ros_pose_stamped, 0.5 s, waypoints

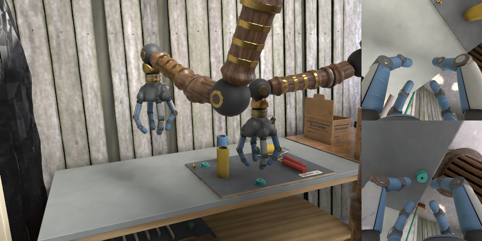R 455 28 108, 0 -1 -100, -93 37 0, 69, tips 0 -48 179, 41 0 179, 0 41 179, -41 0 179. L 631 386 251, 0 0 -100, 0 -100 0, 71, tips 0 47 179, 44 0 179, 0 -44 179, -43 0 179. Base. Camera -389 669 491, 92 -35 -20, -36 -93 -4
right_pose: {position: {x: 0.4550, y: 0.0276, z: 0.1084}, orientation: {x: 0.562, y: -0.827, z: 0.004, w: 0.003}}
right_gripper: {position: 0.0692}
right_thumb: {thumb_x: 0.0000, thumb_y: -0.0481, thumb_z: 0.1789}
right_index: {index_x: 0.0407, index_y: 0.0000, index_z: 0.1789}
right_middle: {middle_x: 0.0000, middle_y: 0.0407, middle_z: 0.1789}
right_ring: {ring_x: -0.0408, ring_y: 0.0000, ring_z: 0.1789}
left_pose: {position: {x: 0.6313, y: 0.3863, z: 0.2513}, orientation: {x: -1.000, y: 0.000, z: 0.001, w: 0.000}}
left_gripper: {position: 0.0714}
left_thumb: {thumb_x: 0.0000, thumb_y: 0.0473, thumb_z: 0.1793}
left_index: {index_x: 0.0437, index_y: 0.0000, index_z: 0.1793}
left_middle: {middle_x: 0.0000, middle_y: -0.0437, middle_z: 0.1792}
left_ring: {ring_x: -0.0435, ring_y: 0.0000, ring_z: 0.1792}
base: {forward: 0.0000, left: 0.0000, turn_left: 0.000}

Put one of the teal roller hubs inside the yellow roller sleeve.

right_pose: {position: {x: 0.4524, y: 0.0298, z: 0.0917}, orientation: {x: 0.580, y: -0.815, z: 0.002, w: 0.000}}
right_gripper: {position: 0.0488}
right_thumb: {thumb_x: 0.0000, thumb_y: -0.0323, thumb_z: 0.1761}
right_index: {index_x: 0.0279, index_y: 0.0000, index_z: 0.1748}
right_middle: {middle_x: 0.0000, middle_y: 0.0281, middle_z: 0.1749}
right_ring: {ring_x: -0.0280, ring_y: 0.0000, ring_z: 0.1748}
left_pose: {position: {x: 0.6311, y: 0.3860, z: 0.2514}, orientation: {x: -1.000, y: 0.000, z: 0.001, w: 0.000}}
left_gripper: {position: 0.0632}
left_thumb: {thumb_x: 0.0000, thumb_y: 0.0421, thumb_z: 0.1782}
left_index: {index_x: 0.0417, index_y: 0.0000, index_z: 0.1787}
left_middle: {middle_x: 0.0000, middle_y: -0.0417, middle_z: 0.1787}
left_ring: {ring_x: -0.0415, ring_y: 0.0000, ring_z: 0.1787}
base: {forward: -0.0001, left: -0.0001, turn_left: 0.000}
